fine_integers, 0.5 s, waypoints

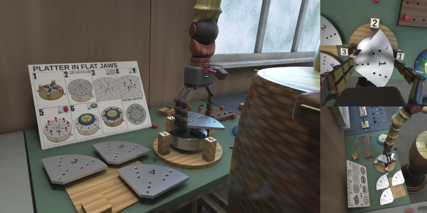R 439 8 938, -1 1 -100, 24 -97 -1, 123. Camera -98 412 1202, 85 -43 -32, -44 -90 3
43902,787,93761,-31078,-3815,92,12332

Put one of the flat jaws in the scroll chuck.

46682,-5998,93080,-31382,-1890,62,11395
